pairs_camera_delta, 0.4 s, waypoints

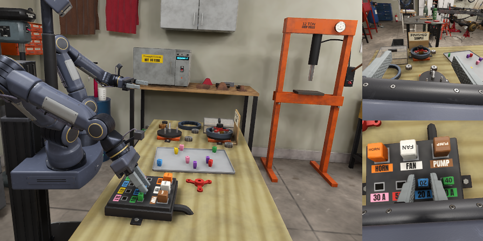R -112 201 846, 55 82 17, -7 25 -97, 27. L -219 -198 1550, 96 18 -21, -25 29 -92, 110. Base. Camera 472, 5 -97 -25

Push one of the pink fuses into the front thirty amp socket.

R: position x=+11 y=-39 z=+31 rotation rx=-0.2 ry=-0.3 rz=+0.0 | L: position x=+0 y=+0 z=+0
